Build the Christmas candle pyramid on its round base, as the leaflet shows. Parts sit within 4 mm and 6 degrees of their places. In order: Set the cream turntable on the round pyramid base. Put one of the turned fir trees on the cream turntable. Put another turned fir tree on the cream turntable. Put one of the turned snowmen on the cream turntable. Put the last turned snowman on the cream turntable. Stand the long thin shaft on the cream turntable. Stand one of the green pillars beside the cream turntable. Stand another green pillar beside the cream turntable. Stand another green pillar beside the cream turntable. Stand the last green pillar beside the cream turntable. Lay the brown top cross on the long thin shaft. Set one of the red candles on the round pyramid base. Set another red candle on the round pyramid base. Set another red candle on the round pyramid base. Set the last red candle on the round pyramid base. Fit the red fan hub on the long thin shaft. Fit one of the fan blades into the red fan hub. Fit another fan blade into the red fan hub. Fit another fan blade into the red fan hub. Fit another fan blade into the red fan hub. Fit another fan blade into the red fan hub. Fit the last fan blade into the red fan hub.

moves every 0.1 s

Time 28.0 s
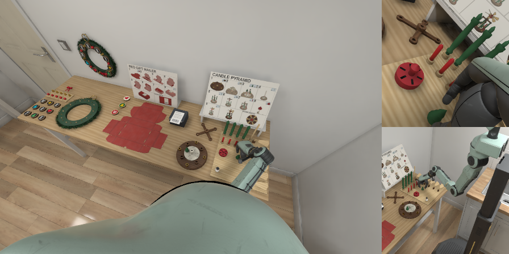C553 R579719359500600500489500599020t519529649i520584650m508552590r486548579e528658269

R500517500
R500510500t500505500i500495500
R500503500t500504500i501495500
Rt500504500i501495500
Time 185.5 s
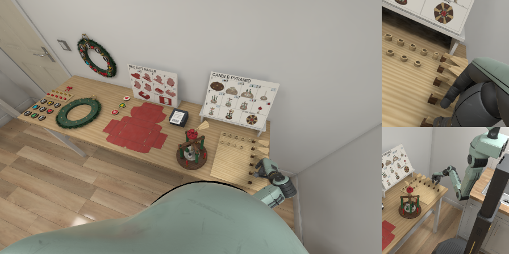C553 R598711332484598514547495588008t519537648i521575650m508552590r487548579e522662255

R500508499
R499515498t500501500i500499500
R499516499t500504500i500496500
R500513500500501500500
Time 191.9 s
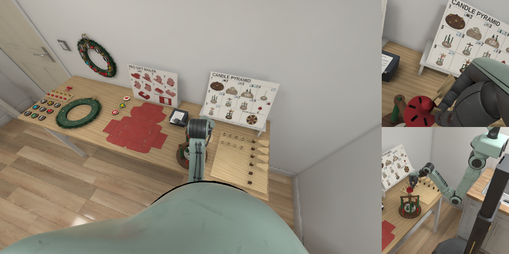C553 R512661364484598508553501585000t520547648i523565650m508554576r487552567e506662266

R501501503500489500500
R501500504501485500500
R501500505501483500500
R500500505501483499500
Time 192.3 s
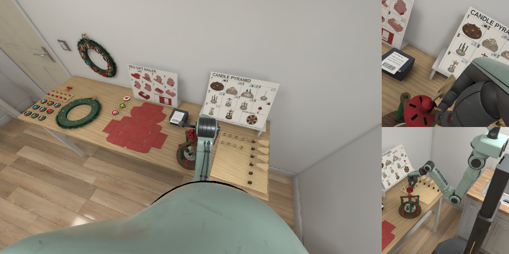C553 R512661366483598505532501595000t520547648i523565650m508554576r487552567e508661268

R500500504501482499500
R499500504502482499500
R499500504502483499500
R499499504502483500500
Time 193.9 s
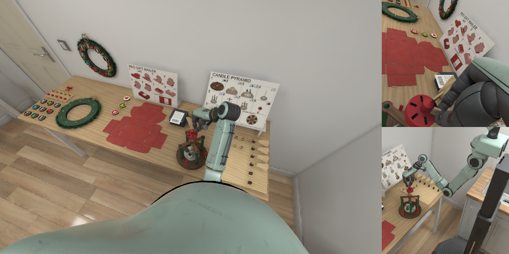C553 R510661372485599495447497584000t520547648i523565650m508554576r487552567e518655285

hold
hold
Rt502507498i501493497
R499500500t500502499i500498499
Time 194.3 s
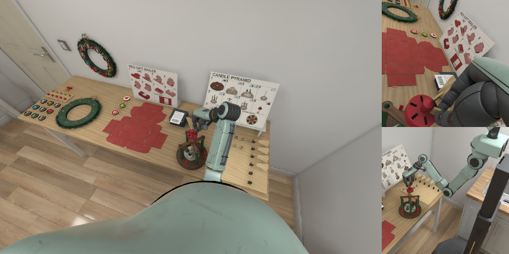C553 R510661372485599495447496585000t520547648i523565650m508554576r487552567e517655285

Rt500499500i500501500
hold
Rt500499500i500501500
Ri500501500
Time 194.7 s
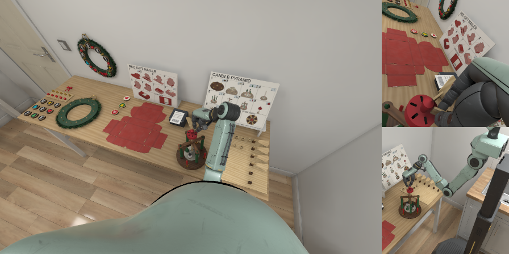C553 R510661372485599495447496585000t520545648i523567650m508554576r487552567e517655285

Rt501497500i500503500
Rt500494500i499506500m500498503r500498504
Rt500495500m500499504r500498506
R500499499m500499509r500499506
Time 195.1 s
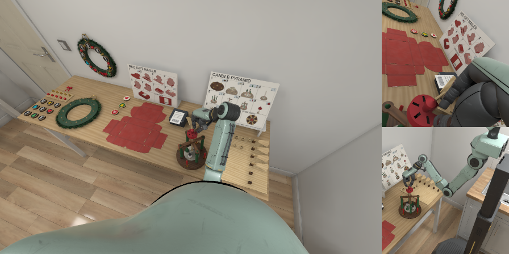C553 R510661372485599495447497585004t520540648i522572650m508553579r487550571e517655285

R500493499m500501506r500499507
R500486500m500500503r500499506
R500480501m500500503r500498505
R502480500m500500503r500499503
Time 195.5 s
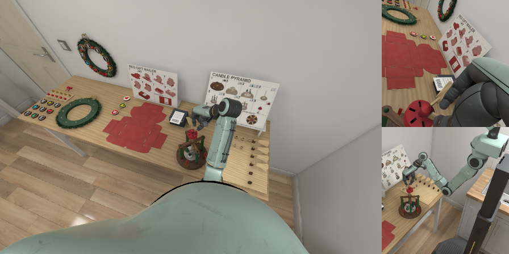C553 R510655372485599495447496585004t520539648i522573650m508553585r487549578e518654287

R509489495499502500500
R519500491499506501500t499498501i499502500m500500503
R531510486500510501500
R541517482500513501500
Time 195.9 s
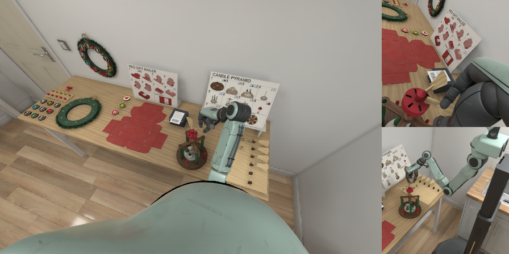C553 R520656367483599496457496590007t519538649i521574650m508553589r487548579e521655284

R544520481500514501500m500499501
R545522483500514500500
R545523484499514500500
R545523485499514500500
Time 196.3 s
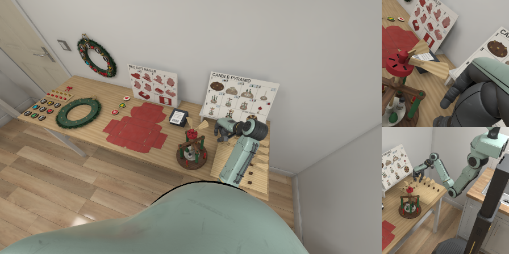C553 R540665359481598499477496597007t519537649i521574650m508552590r487548579e523658273

R545523486500515500500
R545524486500515500500
R545524487500514499500
R545525488500514499500
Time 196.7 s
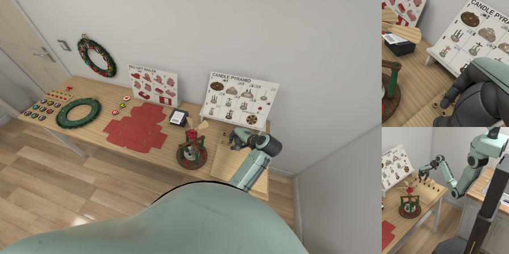C553 R560676354481598504499496600007t519537649i521574650m508552590r487548579e523660266

R545526489500514500500
R545526490500514500500
R544527491500514499500
R544528492500514499500
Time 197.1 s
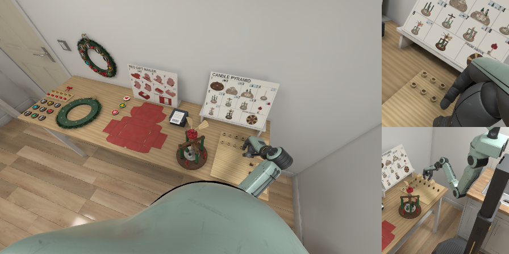C553 R579688349481598508520496598007t519537649i521574650m508552590r487548579e525660263

R543529493500514500500
R542531494500514500500
R539534495501513499500
R535535496501512499500
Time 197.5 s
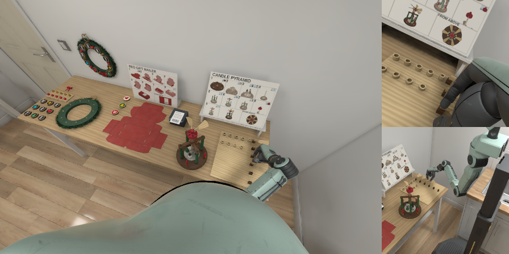C553 R597702346482597513540496592007t519537649i521574650m508552590r487548579e529660262

R525532498500509499500
R514527500500506499500
R505516501500504498500
hold
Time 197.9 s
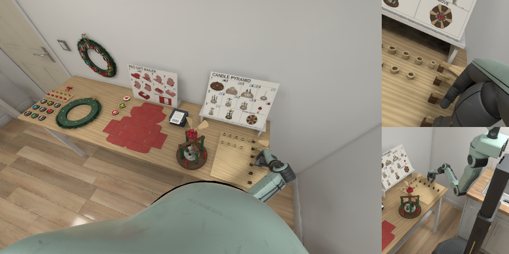C553 R603711346483598514547495588007t519537649i521574650m508552590r487548579e530659262

R499500500500500499500
hold
R500501500
R500507500
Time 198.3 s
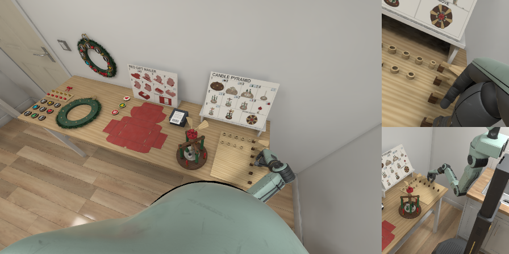C553 R603712346484598514547495588007t519537649i521574650m508552590r487548579e530659262

R499514499t500504500i500497500
R499516499t501508499i501494500
R500514499t500507499i501494500
R500508500t500506500i501494500
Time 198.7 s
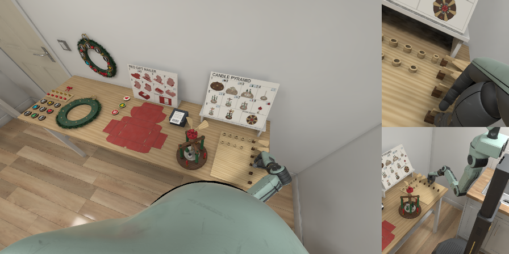C553 R602718345484598514547495588000t520544649i522569651m508552589r487548579e530659262

Rt500504500i501494500
Rt500504500i501494500
Rt500502499i500497499
Rt501505498i501494498m500500499r500500499
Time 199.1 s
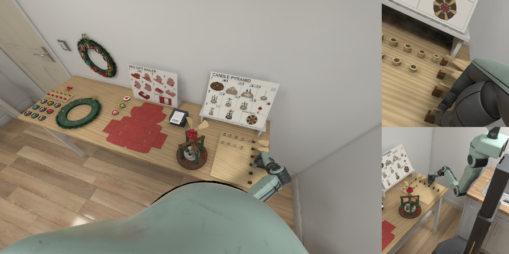C553 R602718346484598514547495588000t519546649i522565651m508552589r487548579e530659262

Rt501509496i501491496m500499496r500500496
Rt501511496i501490496
R500499500i502490496m500500496r500500496
R500495500t501510497m500500496r500500497
